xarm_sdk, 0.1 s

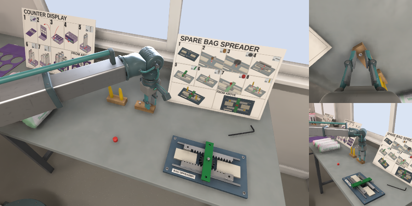R 655 -568 43, 0 0 -100, -86 51 0, 23. Base. Camera 178 -721 617, 64 18 -75, 29 -96 2
arm.set_servo_cartesian([655.3, -567.8, 42.6, -179.9, 0.2, -120.4])
arm.set_gripper_position(207)
base.move(0.0, 0.0, 0.0)

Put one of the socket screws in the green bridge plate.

arm.set_servo_cartesian([655.4, -567.9, 41.9, -179.9, -0.3, -120.9])
arm.set_gripper_position(3)
